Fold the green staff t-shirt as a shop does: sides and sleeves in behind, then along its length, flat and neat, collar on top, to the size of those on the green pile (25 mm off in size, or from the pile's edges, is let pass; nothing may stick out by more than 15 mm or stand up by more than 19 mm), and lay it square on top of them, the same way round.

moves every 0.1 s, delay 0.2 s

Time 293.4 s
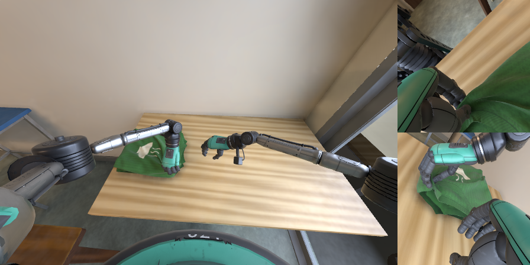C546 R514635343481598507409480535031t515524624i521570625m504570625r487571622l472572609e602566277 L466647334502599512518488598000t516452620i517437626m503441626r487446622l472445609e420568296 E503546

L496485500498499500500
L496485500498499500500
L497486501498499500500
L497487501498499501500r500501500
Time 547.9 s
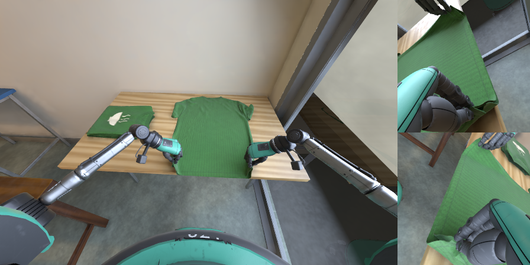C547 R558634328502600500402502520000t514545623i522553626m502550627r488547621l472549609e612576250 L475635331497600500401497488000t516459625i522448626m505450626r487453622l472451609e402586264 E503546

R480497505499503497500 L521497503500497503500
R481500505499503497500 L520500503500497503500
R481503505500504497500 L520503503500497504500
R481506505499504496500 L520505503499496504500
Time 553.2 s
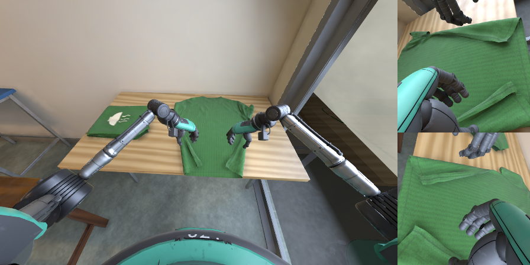C547 R547618347508600496414509551043t515518624i521576625m504576625r487576621l472579610e603577265 L485617349492600496411491456044t515483624i521424625m504424625r487424622l472422609e415584279 E503546

R523481527502508502500 L470481529501493498500
R520481526502508502500 L473482527501493498500
R518482524502508501500 L475482526502494498500
R517482524501508501500 L476483526502494499500
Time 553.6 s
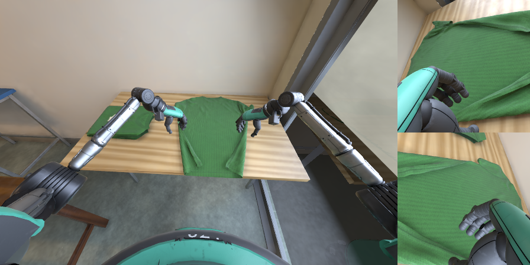C547 R557610358504600497420505560043t515518624i521576625m504576625r487576621l472579610e602574270 L472610361495600497415494447044t515483624i521424625m504424625r487424622l472422609e413579282 E503546

R516483524501507501500 L476483526501494499500
R515484523501507501500 L478484525501495499500
R514486522502507501500 L480485524501496499500
R514487522502507501500 L481486523501496499500
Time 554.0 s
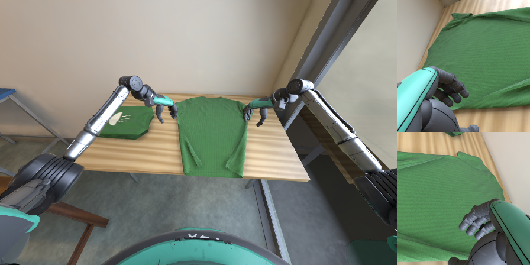C547 R564603368502600498427503568043t515518624i521576625m504576625r487576621l472579610e600570276 L463603372498600498420497440044t515483624i521424625m504424625r487424622l472422609e413575286 E503546

R512488521501506500500 L482487521501496499500
R511489519501506500500 L484489520501496499500
R509490517501506500500 L485490519501496500500
R509491515501505500500 L487491516501497500500
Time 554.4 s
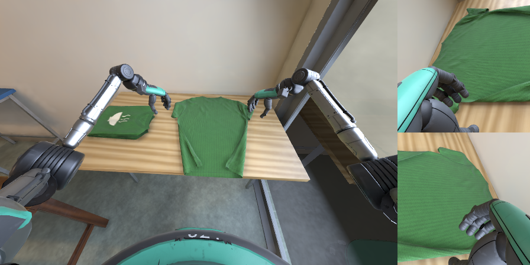C547 R569598377501600499434501575043t515518624i521576625m504576625r487576621l472579610e597566281 L455598382500600499423499436044t515483624i521424625m504424625r487424622l472422609e414569291 E503546

R507492513501504500500 L489492513501498500500
R504496507 L494495508
L498498503
hold
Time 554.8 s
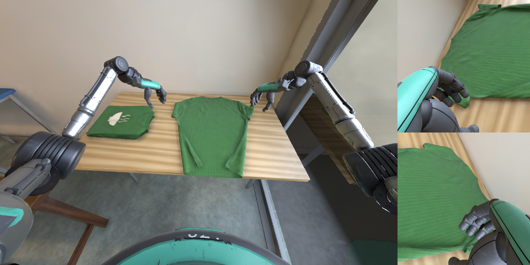C547 R572594383500600500439500579043t515518624i521576625m504576625r487576621l472579610e595563284 L450594388500600500426500433044t515483624i521424625m504424625r487424622l472422609e416565294 E503546

L500500499500499500500
hold
hold
hold
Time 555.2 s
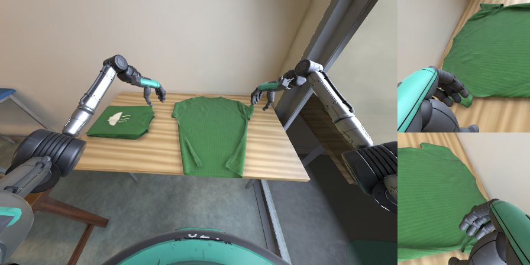C547 R572594383500600500439500579043t515518624i521576625m504576625r487576621l472579610e595563284 L450594388500600500426500432044t515483624i521424625m504424625r487424622l472422609e416566294 E503546

B503499500
B508498500
B515497500
B522496500
B527494501
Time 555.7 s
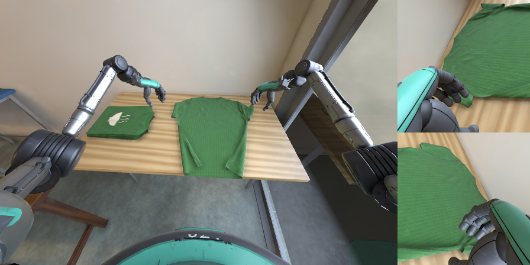C547 R572594383500600501439500579043t515518624i521576625m504576625r487576621l472579610e596564286 L450594389500600500427500432044t515483624i521424625m504424625r487424622l472422609e416566296 E503546

B531493501
B534492501
B537492500
B539492500
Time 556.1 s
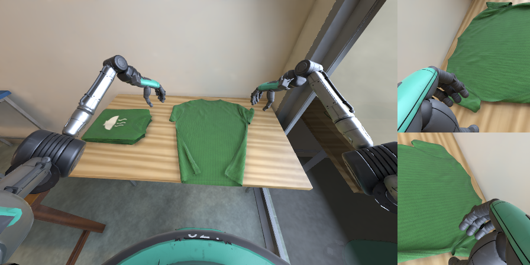C547 R572594383500600500439500579043t515518624i521576625m504576625r487576621l472579610e596564286 L450594388500600500427500432044t515483624i521424625m504424625r487424622l472422609e416566296 E503546

R500500501 B539492500
B538492501
B536492501
B533493500
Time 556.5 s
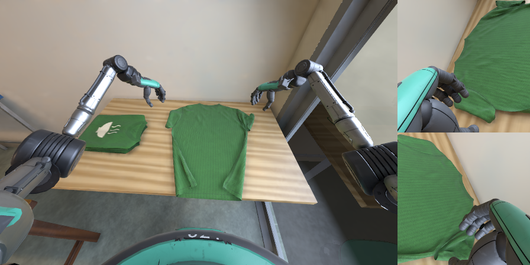C547 R572594383500600500439500579043t515518624i521576625m504576625r487576621l472579610e596563286 L450594388500600500426500432044t515483624i521424625m504424625r487424622l472422609e416566296 E503546

B528494500
B523495500
B518496501
B512497500
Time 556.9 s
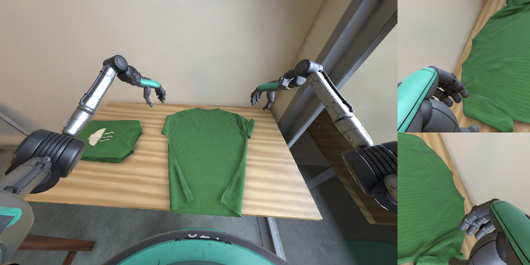C548 R572595383500600500439500579043t515518624i521576625m504576625r487576621l472579610e595563284 L450595388500600500426500432044t515483624i521424625m504424625r487424622l472422609e416565295 E503546

hold
hold
hold
hold
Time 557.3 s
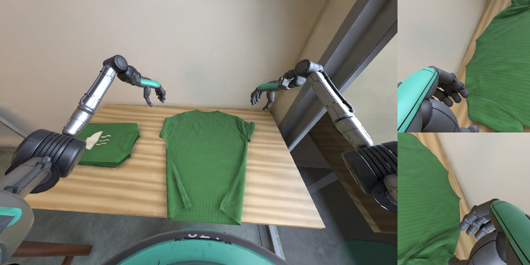C548 R572595383500600500439500579043t515518624i521576625m504576625r487576621l472579610e595563283 L450595388500600500426500432044t515483624i521424625m504424625r487424622l472422609e416565293 E503546

hold
hold
hold
hold
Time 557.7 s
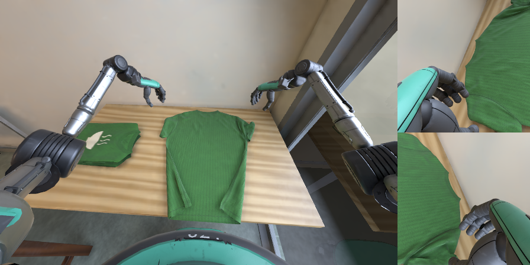C547 R572594383500600500439500579043t515518624i521576625m504576625r487576621l472579610e595563284 L450594388500600500426500432044t515483624i521424625m504424625r487424622l472422609e416566294 E503546

hold
hold
R500503500e499505500 L500503500e501505500
R500510500e498513501 L500510500e502512501
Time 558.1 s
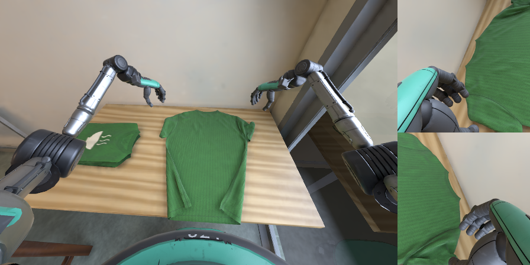C547 R572594383500600500439500579043t515518624i521576625m504576625r487576621l472579610e595563284 L450594388500600500426500432044t515483624i521424625m504424625r487424622l472422609e416566294 E503546

R500519500e497523502 L500519500e502522501
R500524501e498528502 L500524500e501527501
R500529500e498531502 L500529500499500500500e501530501
R499526500499500500500e500529502 L500526500e500528502
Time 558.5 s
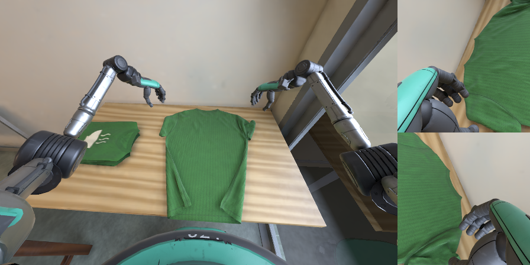C548 R572595382500600500439500579043t515518624i521576625m504576625r487576621l472579610e594567283 L450595387500600500427500432044t515483624i521424625m504424625r487424622l472422609e416569293 E503546

R500524500e500528502 L500524500e499528502
R500521500e501527502 L500521500e498527502
R500521500e502528501 L500521500e498527502
R500520500e502528502 L500521500e498527502
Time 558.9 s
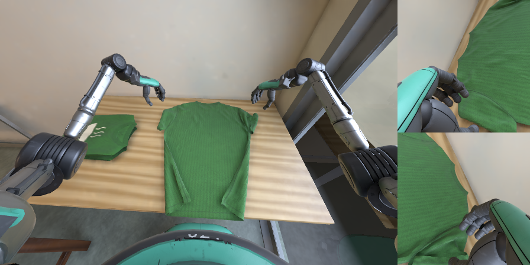C550 R572596379500600499439501579043t515518624i521576625m504576625r487576621l472579610e594569281 L450596384500600499426499432044t515483624i521424625m504424625r487424622l472422609e416570291 E503546

R500521500e502528502 L500522500e498528502
R500521500e503527501 L500520500e498527502
R500520500e503527502 L500520500e498527503
R500519499e503528502 L500520500e497527503
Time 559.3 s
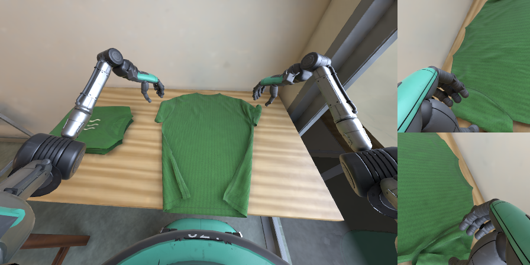C552 R572595376500600499439501579043t515518624i521576625m504576625r487576621l472579610e595570278 L449595381500600499427500432044t515483624i521424625m504424625r487424622l472422609e415571288 E503546

R500519499e503529502 L500519499e497528503
R500515500e503528503 L500514499e497527504
R500508500501500500500e502520503 L500508500501500500500e497520503
R500501500e501509501 L500501500e499509502
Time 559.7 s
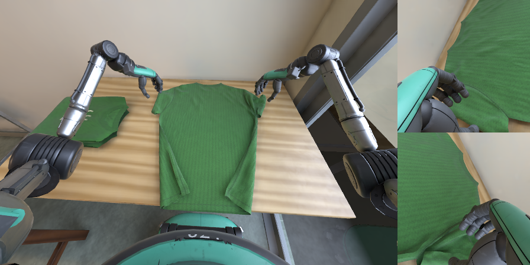C554 R572593371500600499439501579043t515518624i521576625m504576625r487576621l472579610e596571275 L449593376500600499427500432044t515483624i521424625m504424625r487424622l472422609e414572285 E503546

R500497499
hold
hold
hold
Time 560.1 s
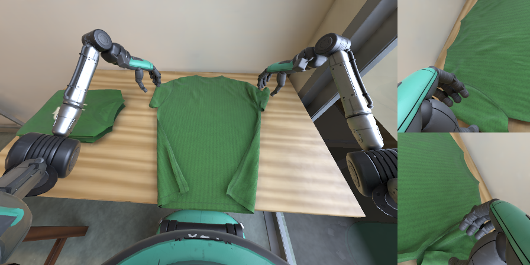C555 R572589370500600501439500579043t515518624i521576625m504576625r487576621l472579610e596569274 L449589375500600500427500432044t515483624i521424625m504424625r487424622l472422609e413570284 E503546

R501502502501498499500 L500502503501502501500t500501500i500499500m500499500r500499500l500499500
R503502504501497498500 L499503504502504502500
R504502505502496497500 L499503506503506503500l500499500
R504502505502495497500 L499504507504507503500
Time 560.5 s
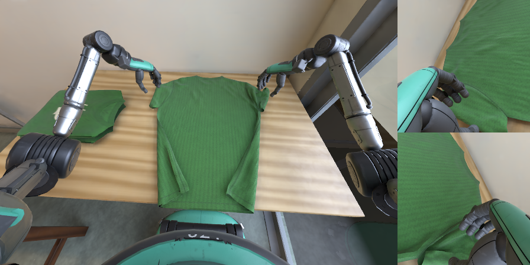C555 R572590370501600501438500578043t515518624i521576625m504576625r487576621l472579610e596569274 L449590376499600501425500433045t515483624i521423625m504424625r487423622l472421609e414570284 E503546

R504503506503494497500 L499504508505508504500
R504503507504494497500 L499504509505508504500
R504503508504494496500 L499504510506509504500
R505503508504493496500 L499505510506510504500
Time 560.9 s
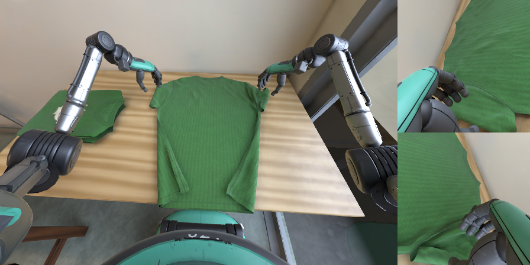C555 R574591373505600505432500573043t515518624i521576625m504576625r487576621l472579610e595567275 L448591379495600507419500441045t515483624i521423625m504423625r487423622l472421609e415568286 E503546

R506503508504492496500 L498505510507510504500
R506503509505492496500 L497505511507510504500
R505503509505493496500 L497506511507510503500
R505503508505493496500 L498505511507510503500
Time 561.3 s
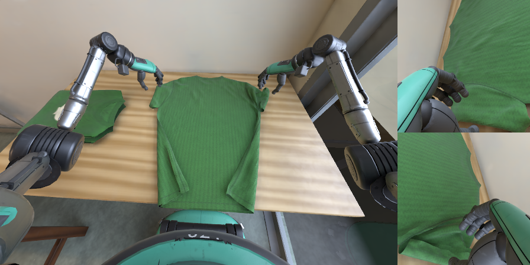C555 R576592377510599511425500566043t515518624i521576625m504576625r487576621l472579610e594566277 L448593384491598517412500453045t515483624i521423625m504423625r487423622l472421609e416567288 E503546

R506503508505492496500 L498505510508510503500
R506503508505492496500 L498505510508510503500
R505503508504493497500 L498506509507510502500
R505503507504494497500 L498504509506509502500
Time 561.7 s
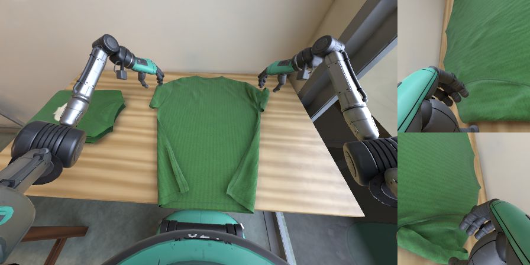C555 R579593381514597520418500558043t515518624i521576625m504576625r487576621l472579610e593565279 L446595389490595529406500466045t515483624i521423625m504423625r487423622l472421609e417566289 E503546

R505502507504494498500 L498504509506508502500
R504502506504495498500 L498503508506507501500
R503501505503496498500 L498503506505506501500
R503502504503496498500 L498503505504505501500
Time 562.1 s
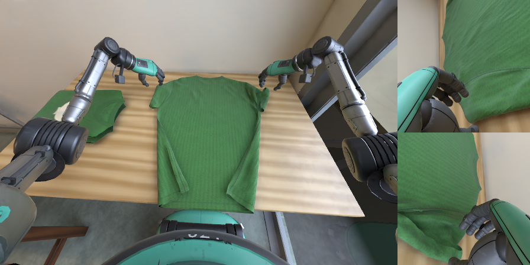C555 R581594384515595526413500550043t515518624i521576625m504576625r487576621l472579610e592563280 L446597393491592538402500478045t515483624i521423625m504423625r487423622l472421609e419564291 E503546

hold
L500500501501501500500
hold
hold
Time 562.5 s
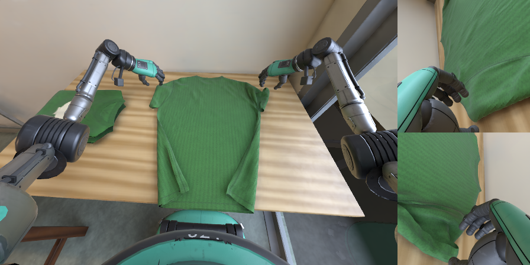C555 R582595385516594530411500546043t515518624i521576625m504576625r487576621l472579610e592563281 L445598395493590543401500484045t515483624i521423625m504423625r487423622l472421609e420564291 E503546

R501503500 L500503500
R501507501500499500500 L501506501
R501512501 L501510501
R501513502500498500500 L501511502
R502515502500498500500 L501513502
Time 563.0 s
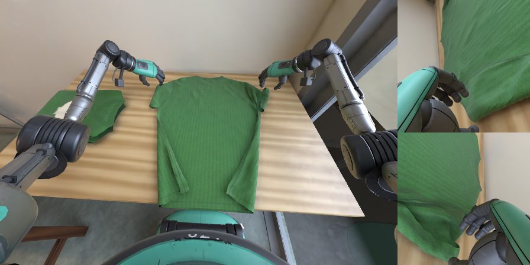C555 R582597386516594530411500546043t515518624i521576625m504576625r487576621l472579610e591563281 L446600395493590543401500484045t515483624i521423625m504423625r487423622l472421609e420564292 E503546

R502515502500498500500 L501512502
R501515501 L501512501
R501514501500498500500 L502511501
R501512501 L501510501
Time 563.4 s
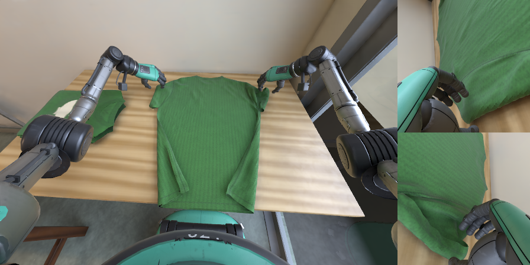C555 R583603387515594531410500543043t515518624i521576625m504576625r487576621l472579610e589563282 L446605396493590543401500484045t515483624i521423625m504423625r487423622l472421609e422565292 E503546

R501509502 L501508501
R501505501 L500504501
R500502500
hold
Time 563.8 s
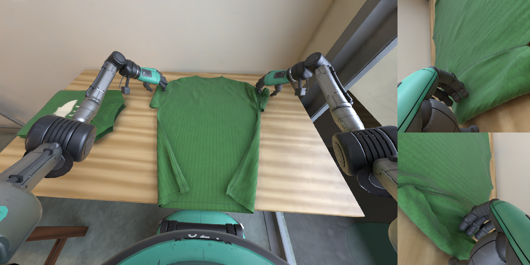C555 R583608387514594531409500542043t515518624i521576625m504576625r487576621l472579610e588563283 L447608397493590543401500484045t515483624i521423625m504423625r487423622l472421609e423565292 E503546

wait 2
Rt500503500i500498500m500497500r500498500l500499500 Lt500497500i500502500m500502500r500503500l500503500
Rt500505500i500496500m500495500r500495500l500497500 L500502500t500495500i500504500m500505500r500505500l500505500
Rt500505500 Lr500505500l500505500
Rt500504500i500496500m500495500r500495500l500497500 Lt500496500i500504500m500504500r500505500l500505500
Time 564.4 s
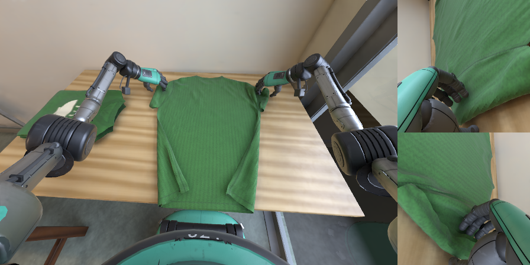C555 R583608387515594531409500542039t515520624i521575625m504574625r487574621l472577610e588563283 L447608397493590543401500484042t515481624i521424625m504425625r487425622l472423609e423565293 E503546

Rt500503500i500496500m500495500r500495500l500497500 Lt500497500i500504500m500504500r500505500l500505500
Rt500503500m500495500l500497500 Lt500497500m500504500r500505500l500505500
Rt500503500i500497500m500495500r500496500l500496500 Lt500497500i500504500m500504500r500505500l500505500
Rt500504500i500497500m500495500r500496500l500496500 Lt500497500i500504500m500504500r500505500l500505500
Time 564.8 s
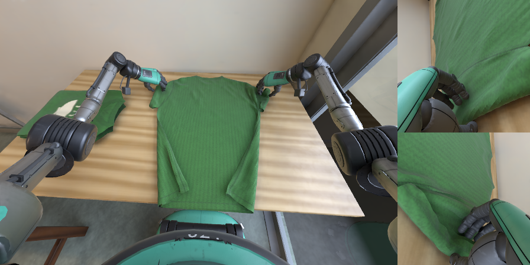C555 R583608387515594531409500542029t515524624i521570625m504568625r487568621l472574610e588563283 L447608397493590543401500484033t515477624i521428625m504431625r487432622l472430609e423565293 E503546

Ri500497500m500495500r500496500l500495500 Lt500497500m500504500r500505500l500505500
Rt500504500i500497500m500495500r500496500l500495500 Lt500496500i500504500m500504500r500506500l501505500
Rt500504500i500497500m500495500r500496500l500494500 Lt500496500i500504500m500504500r500506500l501505500
Rt500504500i500497500m500495500r500496500l500494499 Lt500496500m500504500r500506500l500505500
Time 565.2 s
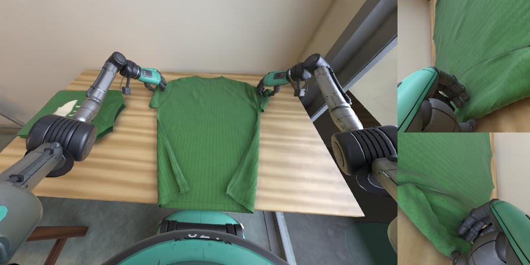C555 R583608387515594531409500542021t515528624i521566625m504562625r487564621l472568610e588563283 L447608397493590543401500484026t515474624i521431625m504435625r487438622l472436609e423565293 E503546

Rt500504500i500497500m500495500r500496500l500493499 Lt500496500i501504500m500505500r500506500l500505500
Rt500504500i500497500m500495500r500495500l500494500 Lt500496500i501505500m500505500r500506500l500505500
Rt500504500i500496500m500495500r500495500l500495500 Lt500496500m500505500r500506500l500505500
Rt500504500m500495500r500495500l500495500 Lt500496500i500505500m500505500r500506500l500505500
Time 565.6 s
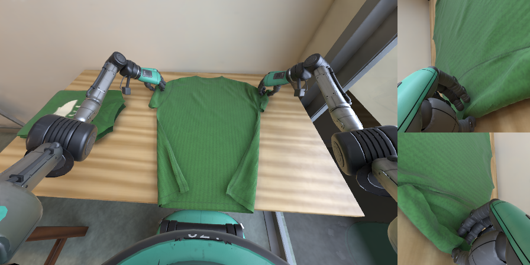C555 R583608387515594531409500542011t515533624i521563625m504556625r487558621l472560609e588563283 L447608397493590543401500484016t515469624i521434625m504441625r487445622l472442609e423565293 E503546

Rt500505500i500496500m500494500r500495500l500495500 Lt500496500i500505500m500505500r500506500l500505500
Ri500496501m500494500r500495500l500495500 Lt500496500i500505500m500505500l500505500
Rt500506500i500496500r500495500l500495500 L499502500t500496500i500506500m500505500l500504500
Rt500507500i500494500r500495500l500495500 Lt500495500i500506500m500505500
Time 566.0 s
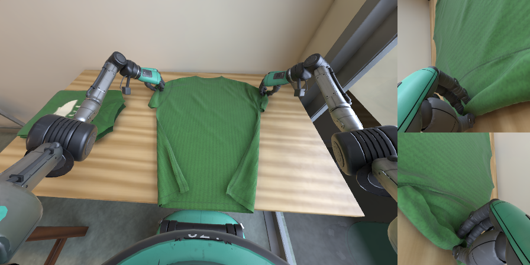C555 R583608387515594531409500542004t515535625i521559626m504551627r487552622l472554609e588563283 L447608397493590543401500484007t515464624i521439626m504447625r487452622l472448609e423565293 E503546

Rt500505499i500493499 Lt500495500i500507500m500505500
Rt500503498i500493499 Lt500494500i500508499
Ri500492499 Lt500493500i500509499m500504499
Ri500493499 Lt500494498i500505498
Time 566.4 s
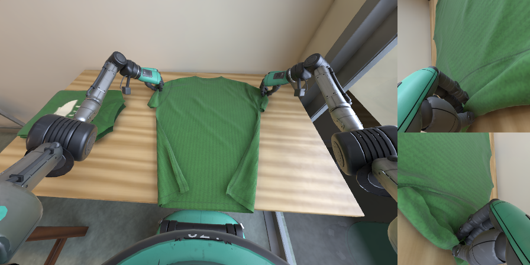C555 R583608387515594531409500542002t515535626i521555626m503550627r487547622l472549609e588563283 L447608397493590543401500484001t515463625i521444627m504450627r487453622l472451609e423565293 E503546

Rt500505499 Lt502478492i499513495m501508496
Rt501521493i499490496m501493496 Lt504463481i498522490m502512493
Rt504537484i498483492m501489494 Lt506454473i497528487m502515491
Rt506548474i497477488m502485492
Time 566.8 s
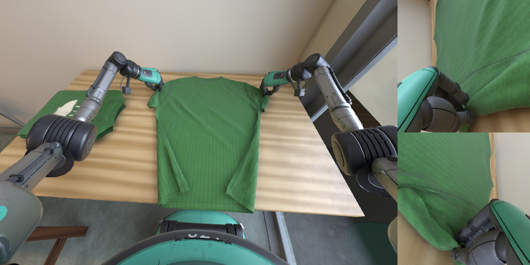C555 R583608387515594531409500542001t515533626i521550626m504549627r487547622l472549609e588563283 L447608397493590543401500484000t516461626i521445626m504450627r487453622l472451609e423565293 E503546

Rm503486492
Ri498475487
hold
Rt505543474i497473486 L500503499
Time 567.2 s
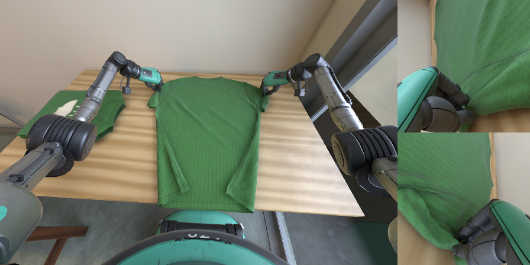C555 R583608387515594531409500542000t516538625i522553626m503547626r487547622l472549609e588563283 L447608397493590544401500484000t516461625i522446627m503451627r487453622l472451609e423565293 E503546

hold
L500503500
L500503500
L501503499
L501503499
hold
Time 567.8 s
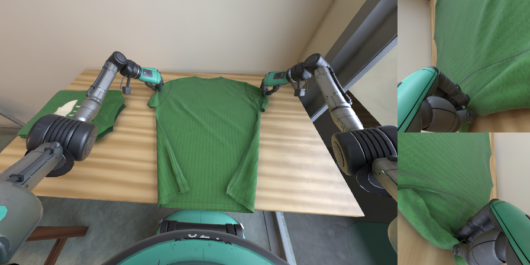C555 R583608387515594531409500542000t516539625i521553626m503547626r487547622l472549609e588563283 L447608397493590544401500484000t516461625i522446627m503451627r487453622l472451609e423565293 E503546

L501503500
hold
L502503500
hold
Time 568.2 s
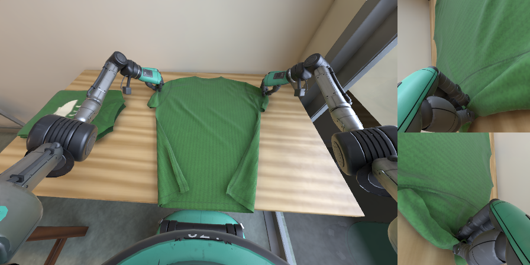C555 R583608387515594531409500542000t516539625i521553626m503547626r487547622l472549609e588563283 L447608397493590544401500484000t517460625i522447626m504454625r487453622l472451609e424565293 E503546

Lt505455473
L501503499
hold
hold
hold
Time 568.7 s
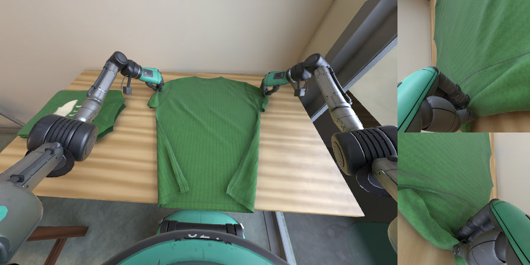C555 R583608387515594531409500542000t516539625i521553626m503547626r487547622l472549609e588563283 L448608397493590544401500484000t517460625i522447627m504454625r487453622l472451609e424565293 E503546

hold
R500496500500500501500
R500490500501500502500
R500486500502500503500
R499484500501500503500
R497483499501500502500
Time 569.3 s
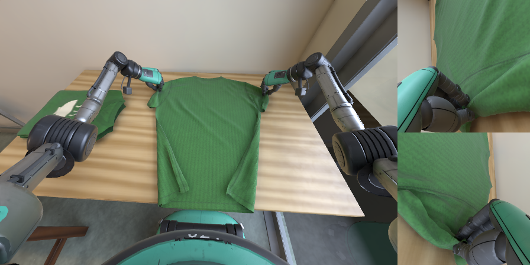C555 R583605387513594532409498542000t516539625i521553626m503547626r487547622l472549609e589563283 L448608397493590543401500484000t517460625i522447627m504454625r487453622l472451609e424565292 E503546

R496482500501500502500
R495482499
R493480500500499500500
R489479500
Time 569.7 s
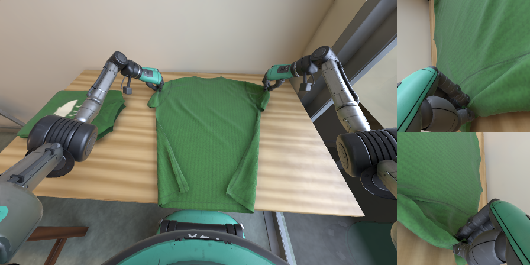C555 R582598387510594533409495542000t516539625i521553626m503547626r487547622l472549609e590563282 L448608397493590543401500484000t517460625i522447627m504454625r487453622l472451609e424565292 E503546

R485479501500499500500
R482480500501498500500
R481482500
R480485501501498499500
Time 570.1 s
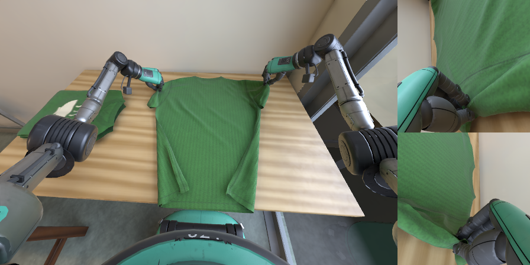C555 R577590387510594533409495540000t516539625i521553626m503547626r487547622l472549609e590562283 L448608397493590543401500484000t517460625i522447627m504454625r487453622l472451609e424565292 E503546

R478487502501497499500
R476488502501497499500
R474489501500497499500
R472490501500496498500
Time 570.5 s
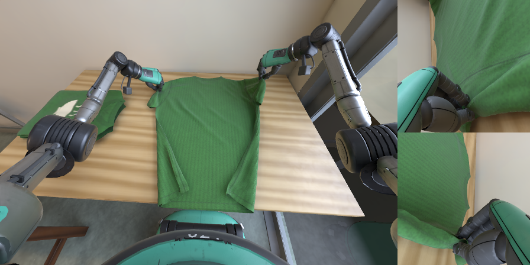C555 R568584387510593536407495537000t516539625i521553626m503547626r487547622l472549609e588561284 L448608397493590543401500484000t517460625i522447627m504454625r487453622l472451609e424565292 E503546

R471492502500496498500
R470494502501496497500
R471496501501496497500
R471498501501495497500
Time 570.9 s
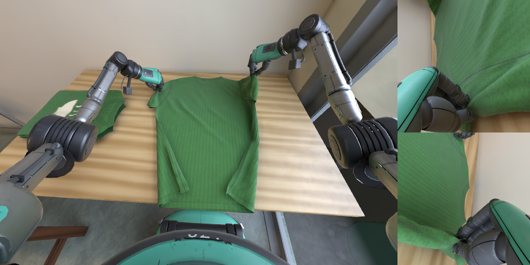C555 R557580388510593536405498532000t516539625i521553626m503547626r487547622l472549609e584560287 L448608397493590543401500484000t517460625i522447627m504454625r487453622l472451609e424565292 E503546

R472501502500496498500
R472504502500496497500
R472506501501496497500
R472508501501495497500
